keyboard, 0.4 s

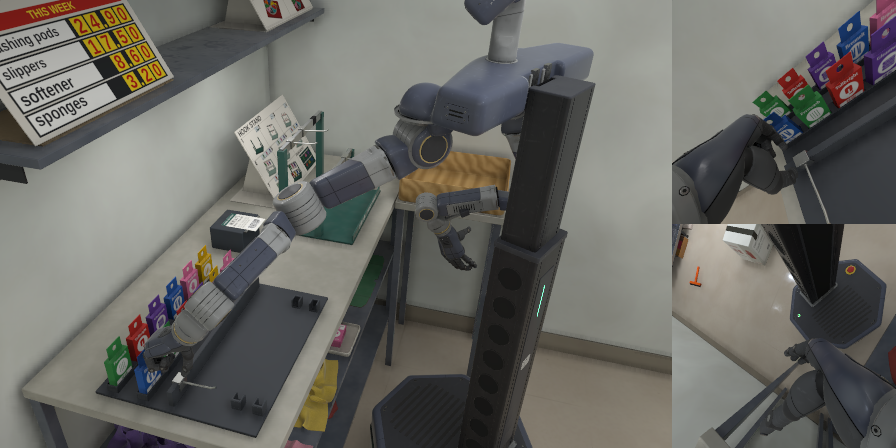R 439 965 1490, 68 43 59, 8 76 -64, 96, tips 15 -12 123, 21 106 124, 4 106 125, -13 107 122, -28 104 102. L -326 856 846, 0 100 0, 95 0 -30, 18, tips 15 -24 124, 15 -70 126, 6 -43 74, -10 -41 66, -21 -39 59. Base. Camera 944, 1 51 86, 100 -1 0

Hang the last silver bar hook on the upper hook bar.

L> a1 f18
